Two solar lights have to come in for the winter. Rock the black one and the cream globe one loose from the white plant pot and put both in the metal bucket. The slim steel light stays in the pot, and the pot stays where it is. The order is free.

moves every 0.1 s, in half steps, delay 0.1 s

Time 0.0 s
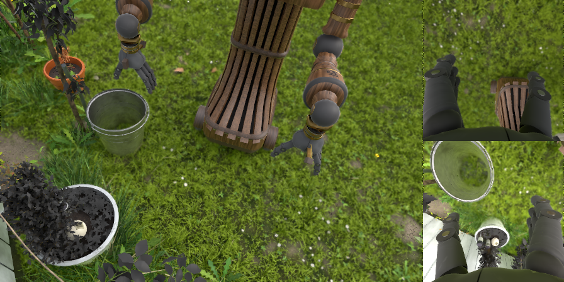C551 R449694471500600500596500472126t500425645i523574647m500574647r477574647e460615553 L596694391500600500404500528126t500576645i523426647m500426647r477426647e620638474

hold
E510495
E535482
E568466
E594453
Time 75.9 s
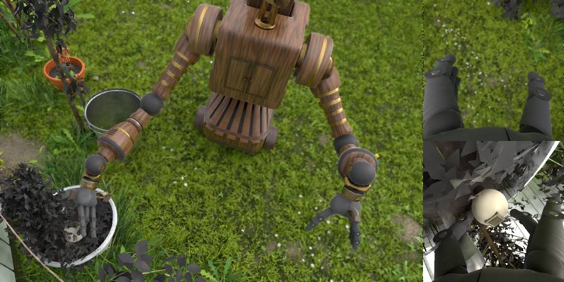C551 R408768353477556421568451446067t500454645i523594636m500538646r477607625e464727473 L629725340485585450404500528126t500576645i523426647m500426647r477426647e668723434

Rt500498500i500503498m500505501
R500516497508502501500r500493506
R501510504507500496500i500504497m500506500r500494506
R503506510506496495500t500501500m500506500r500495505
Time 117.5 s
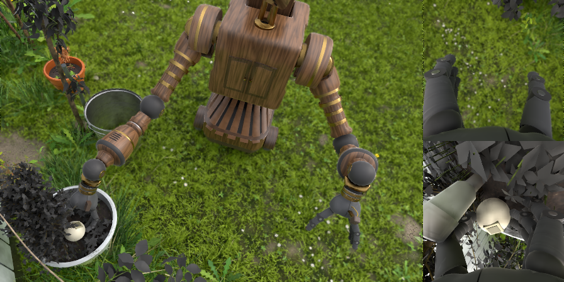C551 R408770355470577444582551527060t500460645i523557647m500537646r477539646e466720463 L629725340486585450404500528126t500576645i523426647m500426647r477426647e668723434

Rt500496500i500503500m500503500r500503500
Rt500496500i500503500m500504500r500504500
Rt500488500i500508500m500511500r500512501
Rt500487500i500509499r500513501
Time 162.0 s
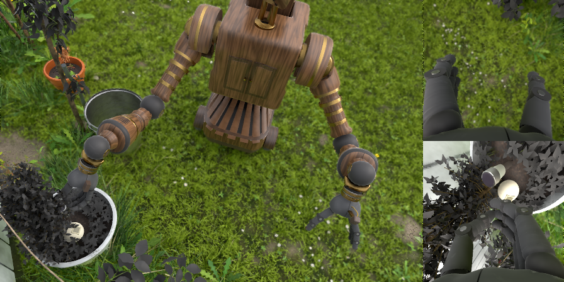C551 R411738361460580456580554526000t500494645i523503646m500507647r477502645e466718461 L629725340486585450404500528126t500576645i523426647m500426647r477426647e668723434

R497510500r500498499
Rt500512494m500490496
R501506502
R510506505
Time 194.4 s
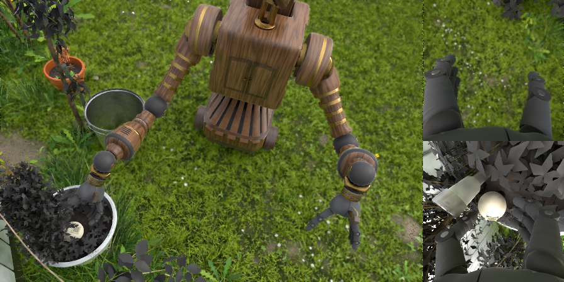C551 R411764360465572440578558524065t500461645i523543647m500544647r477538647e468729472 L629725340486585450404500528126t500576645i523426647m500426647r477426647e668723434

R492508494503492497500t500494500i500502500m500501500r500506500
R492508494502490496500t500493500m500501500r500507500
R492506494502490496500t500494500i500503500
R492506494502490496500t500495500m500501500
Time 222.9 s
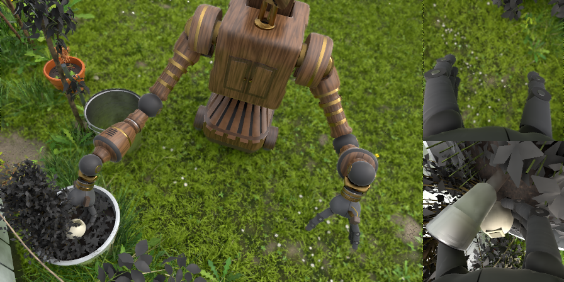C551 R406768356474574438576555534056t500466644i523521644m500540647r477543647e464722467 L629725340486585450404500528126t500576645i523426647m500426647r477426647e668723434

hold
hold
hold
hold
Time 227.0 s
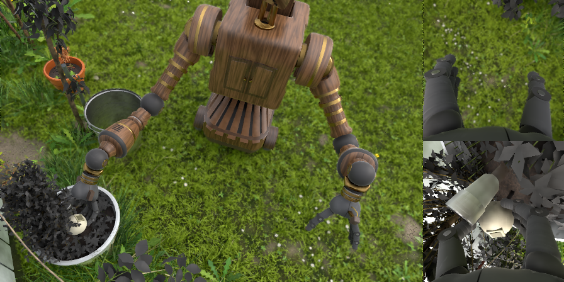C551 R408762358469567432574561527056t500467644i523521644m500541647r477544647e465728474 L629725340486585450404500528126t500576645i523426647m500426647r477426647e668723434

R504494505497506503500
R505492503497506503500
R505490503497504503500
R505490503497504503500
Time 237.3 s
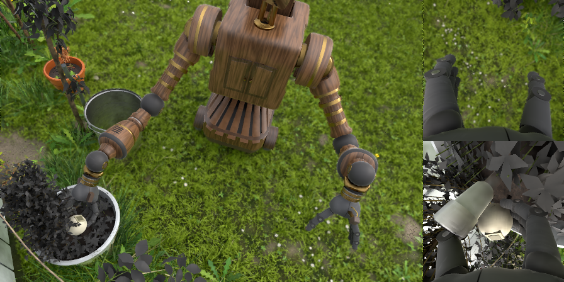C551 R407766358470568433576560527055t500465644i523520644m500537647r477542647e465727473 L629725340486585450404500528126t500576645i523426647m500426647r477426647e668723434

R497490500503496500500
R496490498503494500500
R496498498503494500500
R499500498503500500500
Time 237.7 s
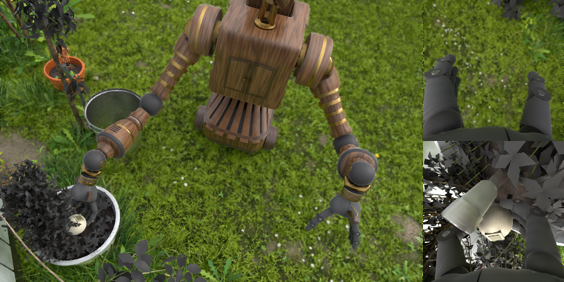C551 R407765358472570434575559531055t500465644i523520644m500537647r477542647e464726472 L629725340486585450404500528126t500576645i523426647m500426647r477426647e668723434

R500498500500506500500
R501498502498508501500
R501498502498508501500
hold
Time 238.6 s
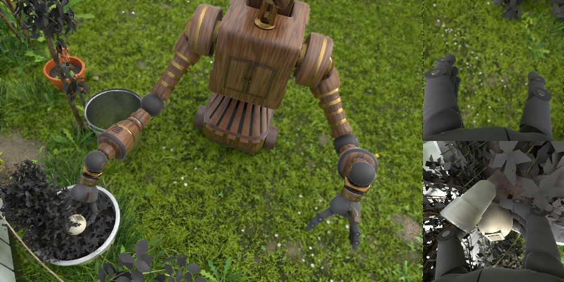C551 R407765358470570435576559528055t500465644i523520644m500537647r477542647e464726472 L629725340486585450404500528126t500576645i523426647m500426647r477426647e668723434

R500492506497498503500
R502492506496508501500
hold
Rt500525493r500475495
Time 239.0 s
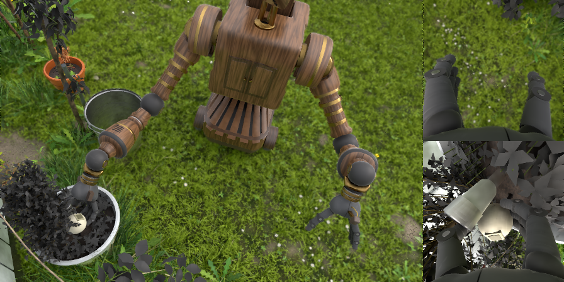C551 R407764359468568434576560525055t500465644i523520644m500537647r477542647e465728474 L629725340486585450404500528126t500576645i523426647m500426647r477426647e668723434

R498496501
hold
R498496501498500501500
R497496503497494503500
R495496504497490503500
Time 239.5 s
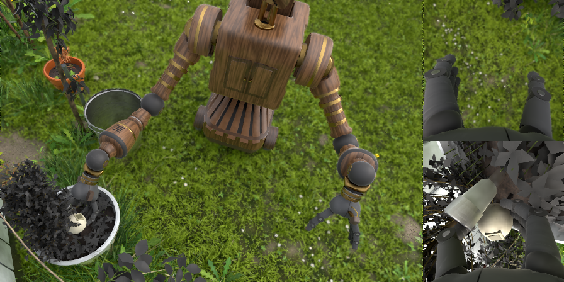C551 R407764359470567433575560527055t500465644i523520644m500537647r477542647e464728474 L629725340486585450404500528126t500576645i523426647m500426647r477426647e668723434

R498496504497498500500
R498496504497506500500
R500496506498508501500
R500496506498508501500
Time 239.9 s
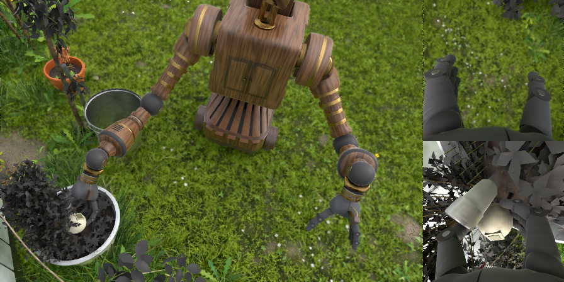C551 R407764359469567433576560525055t500465644i523520644m500537647r477542647e464728475 L629725340486585450404500528126t500576645i523426647m500426647r477426647e668723434

hold
hold
R498494504498496501500
R495494504500490503500
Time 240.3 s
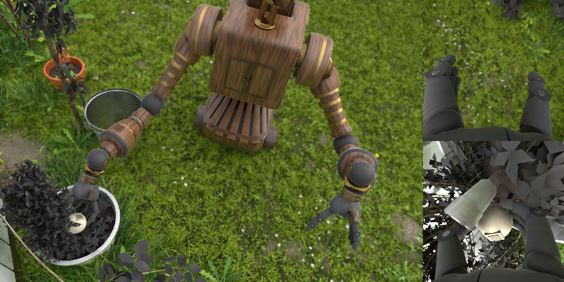C551 R407764359469567432576560525055t500465644i523520644m500537646r477542647e464728475 L629725340486585450404500528126t500576645i523426647m500426647r477426647e668723434

R494494502500486503500
R494494502500486503500
R494494502498486504500
R494494502498486504500
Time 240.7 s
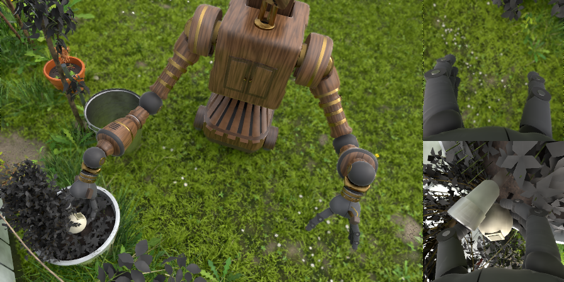C551 R407763359475566430572562532055t500465644i523520644m500537646r477542647e462727476 L629725340486585450404500528126t500576645i523426647m500426647r477426647e668723434

R498494504498496501500
R500492506498506501500
R500492506498506501500
hold
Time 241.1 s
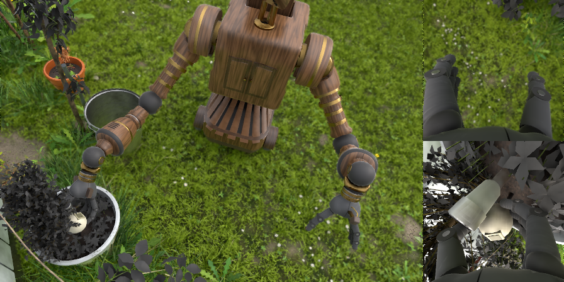C551 R407763359474566429572562531055t500465644i523520644m500537646r477542647e462728476 L629725340486585450404500528126t500576645i523426647m500426647r477426647e668723434

hold
R498492504498504501500
R500492503501508502500
R500492500503510500500
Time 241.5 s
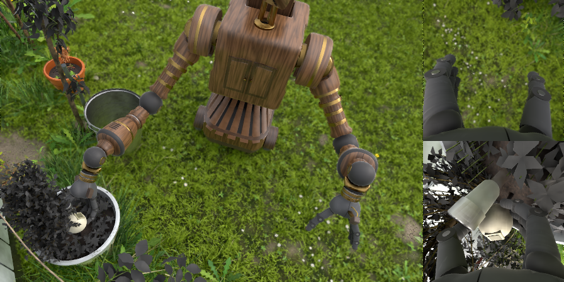C551 R407763359471567431573561529055t500465644i523520644m500537646r477542647e463728476 L629725340486585450404500528126t500576645i523426647m500426647r477426647e668723434

R500492500503508500500
hold
R500494500498502501500
hold
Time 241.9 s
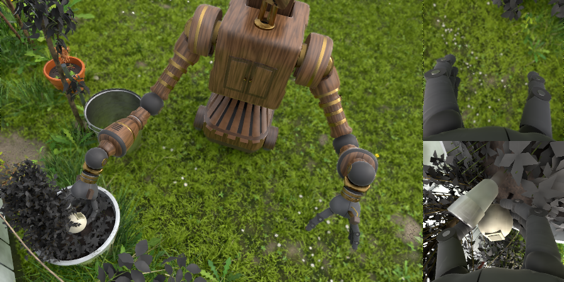C551 R407763360470567433574561527054t500465644i523520644m500537646r477542647e464728475 L629725340486585450404500528126t500576645i523426647m500426647r477426647e668723434

hold
R497494500498496501500
R496492501498490501500
R496492501498488504500
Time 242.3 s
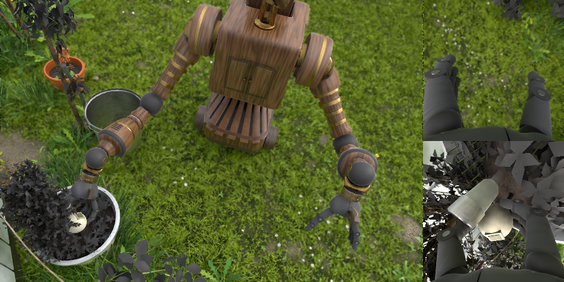C551 R407763359472567431573561531054t500465644i523520644m500537646r477542647e463728476 L629725340486585450404500528126t500576645i523426647m500426647r477426647e668723434

R497492500498488504500
R497492503498488504500
R497492503498490504500
R497492503498498501500
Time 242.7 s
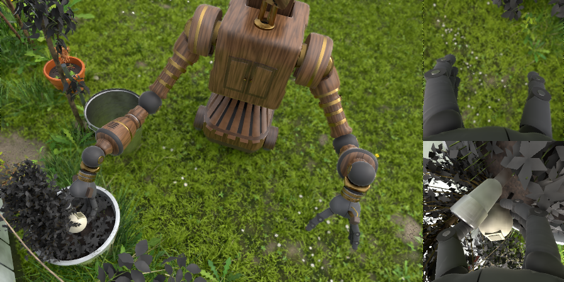C551 R407763359476566429569563535054t500465644i523520644m500537646r477542647e462727476 L629725340486585450404500528126t500576645i523426647m500426647r477426647e668723434

R500492503497508500500
R501492504497512500500
R501490504497512500500
R503492503497514500500
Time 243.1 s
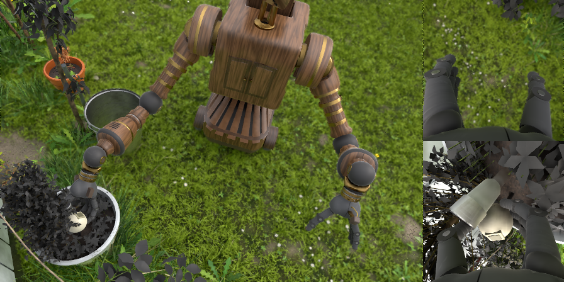C551 R407763360471566430573562528054t500466644i523520644m500538646r477542647e463728477 L629725340486585450404500528126t500576645i523426647m500426647r477426647e668723434

R503492503497514500500
hold
R498494501
R498494501500502500500
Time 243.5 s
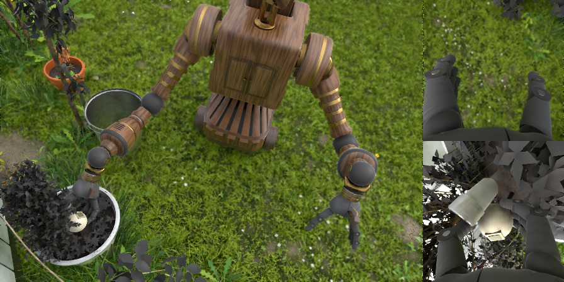C551 R408762360468565431574562525054t500466644i523520644m500538646r477542647e464729477 L629725340486585450404500528126t500576645i523426647m500426647r477426647e668723434

hold
hold
R496494501498496501500
R496492501498490504500
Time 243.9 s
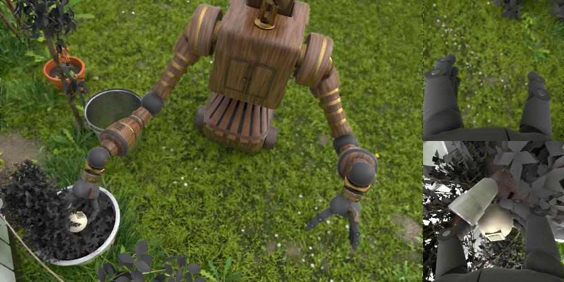C551 R407762360469566431574562526054t500466644i523520644m500538646r477542647e464729477 L629725340486585450404500528126t500576645i523426647m500426647r477426647e668723434

R496492501498486504500
R496492501498486504500
R497496500500488503500
R496496501500490503500
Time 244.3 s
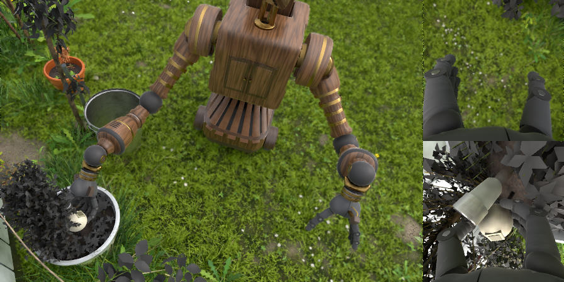C551 R407762360474565428570564533054t500466644i523520644m500538646r477542647e462728478 L629725340486585450404500528126t500576645i523426647m500426647r477426647e668723434

R498494501498498501500
R501494504498508501500
R503494503497512500500
R503496503497514500500
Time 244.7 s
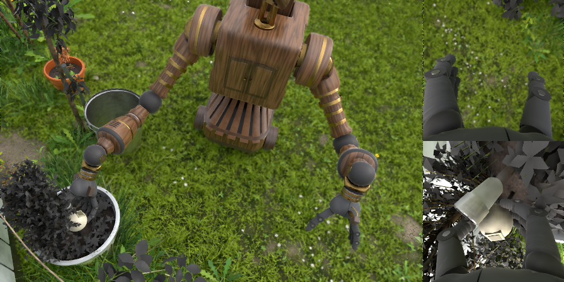C551 R407761360472564429571564529054t500466644i523520644m500538646r477542647e462729478 L629725340486585450404500528126t500576645i523426647m500426647r477426647e668723434

R503498503497514500500
R504498502497512500500
R503498500498508501500
hold
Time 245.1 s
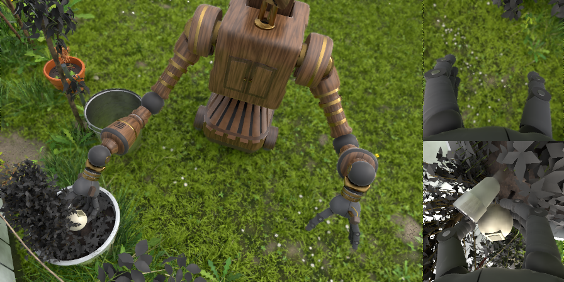C551 R408761361467564430573564523054t500466644i523520644m500537646r477542647e464730478 L629725340486585450404500528126t500576645i523426647m500426647r477426647e668723434

hold
R500496503497498503500
R501494504495496504500
R501492507495496504500
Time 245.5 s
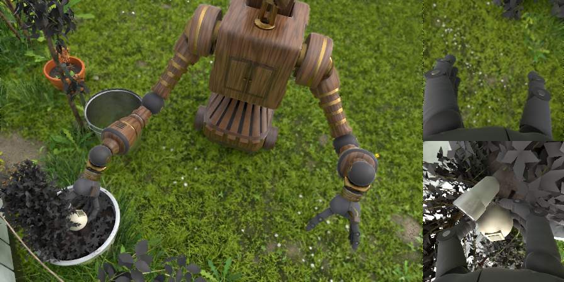C551 R408760361467562429572565523054t500466644i523520644m500537646r477542647e464731480 L629725340486585450404500528126t500576645i523426647m500426647r477426647e668723434

R502492506495496504500
R502492506494498505500
R504492507494500505500
R504494507494500505500
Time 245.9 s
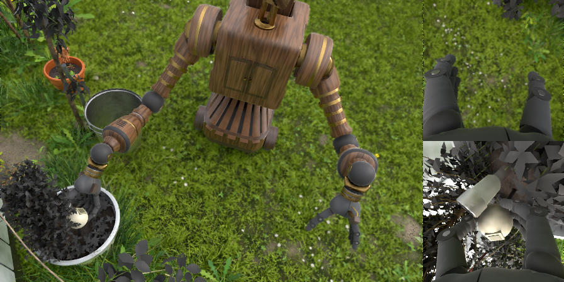C551 R409759363466558426570568522054t500466644i523520644m500537646r477542647e464733483 L629725340486585450404500528126t500576645i523426647m500426647r477426647e668723434

R504494507494500505500
R504494507495500504500
R504494505495500504500
R503496503
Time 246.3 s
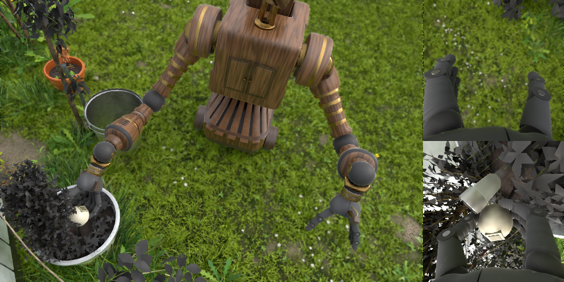C551 R410758364465555424568571519054t500466644i523520644m500537646r477542647e465734486 L629725340486585450404500528126t500576645i523426647m500426647r477426647e668723434

hold
hold
hold
R503498503498500504500
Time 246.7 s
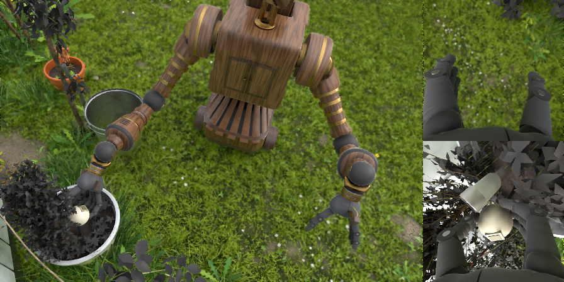C551 R410758364465554424568571519054t500466644i523520644m500537646r477542647e465734486 L629725340486585450404500528126t500576645i523426647m500426647r477426647e668723434

R504494505497500505500
R505492506495500504500
R505492506495500504500
R505494506495502504500
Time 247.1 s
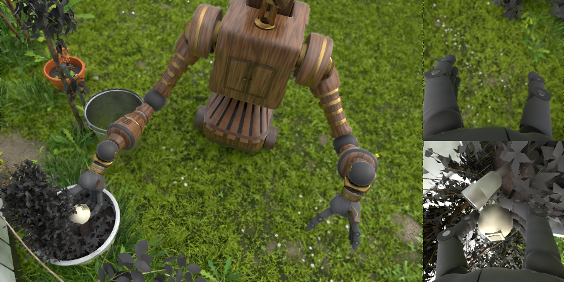C551 R411756365463551422566574517054t500466644i523520644m500537646r477542647e465736489 L629725340486585450404500528126t500576645i523426647m500426647r477426647e668723434

R505492506494502505500
R505490506494500505500
R505494506497500505500
R507494505497500505500
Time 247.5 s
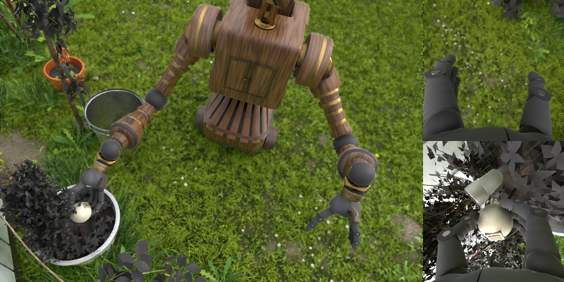C551 R412755366461547421563577514054t500466644i523520644m500537646r477542647e466737491 L629725340486585450404500528126t500576645i523426647m500426647r477426647e668723434

R508490504495500504500
R507492505497500505500
R507492505497500505500
R507492505497500505500
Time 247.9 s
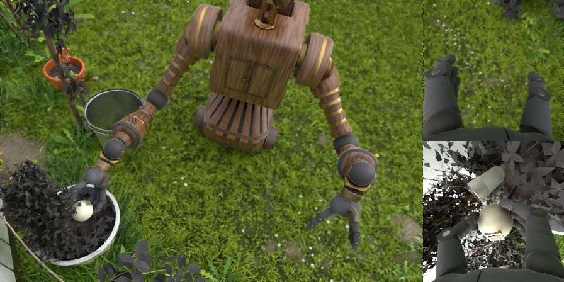C551 R413753367459543420560579512054t500466644i523520644m500537646r477542647e468739493 L629725340486585450404500528126t500576645i523426647m500426647r477426647e668723434

R507492505497500505500
hold
R501498502498500501500
hold
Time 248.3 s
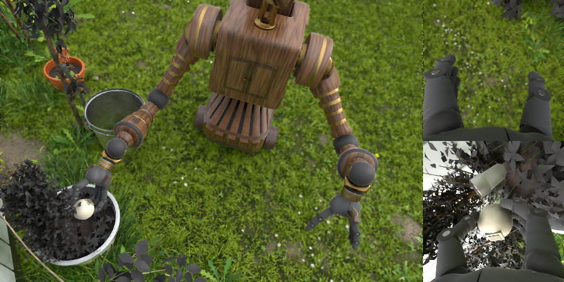C551 R414752368458541419558581511054t500466644i523520644m500537646r477542647e468739494 L629725340486585450404500528126t500576645i523426647m500426647r477426647e668723434

hold
R503496500
R507494502
R510488505
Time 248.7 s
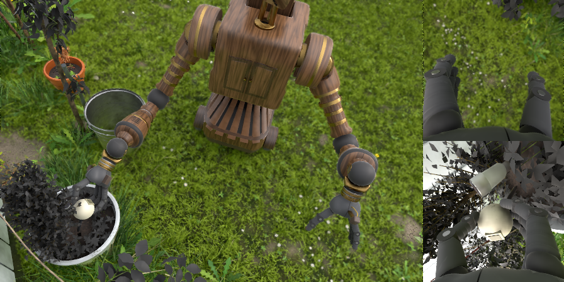C551 R415752368458541419558581511054t500466644i523520644m500537646r477542647e468740495 L629725340486585450404500528126t500576645i523426647m500426647r477426647e668723434

R514484507
R515482508
R515484508
R515482508
